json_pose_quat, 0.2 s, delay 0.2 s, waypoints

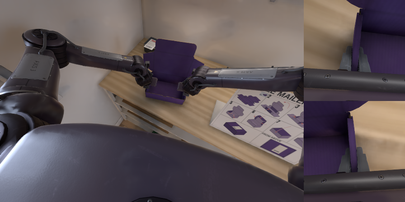R 559 -85 37, 54 0 -84, 0 -100 0, 10. L 550 150 37, 54 2 -84, 5 -100 1, 10. Base. Camera 111 17 631, 45 12 -88, 26 -97 0
{"right": {"position": [0.559, -0.085, 0.037], "rotation": [0.001, 0.960, 0.002, 0.281], "gripper": 0.010}, "left": {"position": [0.550, 0.150, 0.037], "rotation": [0.002, -0.960, -0.024, -0.281], "gripper": 0.010}, "base": [0.000, 0.000, 0.000]}

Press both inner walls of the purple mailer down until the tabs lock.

{"right": {"position": [0.563, -0.086, 0.044], "rotation": [0.001, 0.961, 0.007, 0.277], "gripper": 0.020}, "left": {"position": [0.558, 0.151, 0.045], "rotation": [-0.002, -0.962, -0.009, -0.274], "gripper": 0.020}, "base": [0.000, 0.000, -0.001]}
